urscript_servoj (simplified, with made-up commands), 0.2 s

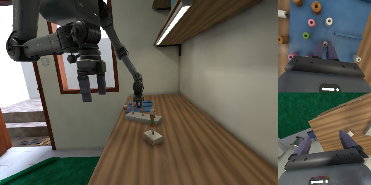R joints -33 -5 9 131 5 -98 -14, 239 -290 298, 0 0 -100, 0 100 0, 94. L joints 10 37 -61 67 -33 -55 4, 255 370 28, -6 36 -93, 98 17 1, 18. Torso joints 734. Base. Camera 488 -696 394, -20 96 -21, 98 20 -6
right: servoj([-0.5701, -0.0827, 0.1489, 2.2912, 0.0812, -1.7152, -0.2518])
right: rq_move(0)
left: servoj([0.1701, 0.6404, -1.0605, 1.1639, -0.5767, -0.9664, 0.0728])
left: rq_move(207)
set_torso([0.734])
set_base([0.000, 0.000, 0.0000])

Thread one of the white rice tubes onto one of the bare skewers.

left: servoj([0.1633, 0.6555, -1.0541, 1.1977, -0.5911, -0.9811, 0.0801])
left: rq_move(213)
